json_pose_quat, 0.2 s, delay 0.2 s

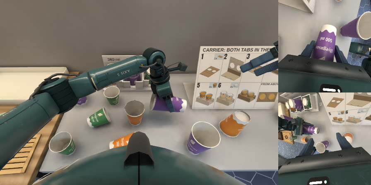R 419 -345 304, 26 45 -86, 25 -89 -38, 75. L 430 -128 122, -19 -39 -90, -98 3 19, 63. Base. Head 0 49. Camera 108 0 554, 66 0 -75, 0 -100 0
{"right": {"position": [0.419, -0.345, 0.304], "rotation": [0.217, -0.958, -0.097, -0.160], "gripper": 0.075}, "left": {"position": [0.430, -0.128, 0.122], "rotation": [0.211, 0.691, -0.687, 0.071], "gripper": 0.063}, "base": [0.000, 0.000, 0.000], "head": [-0.001, 0.849]}

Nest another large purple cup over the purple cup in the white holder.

{"right": {"position": [0.430, -0.292, 0.306], "rotation": [0.348, -0.910, -0.155, -0.164]}, "left": {"position": [0.425, -0.108, 0.198], "rotation": [0.329, 0.717, -0.612, 0.052], "gripper": 0.061}, "head": [-0.002, 0.848]}
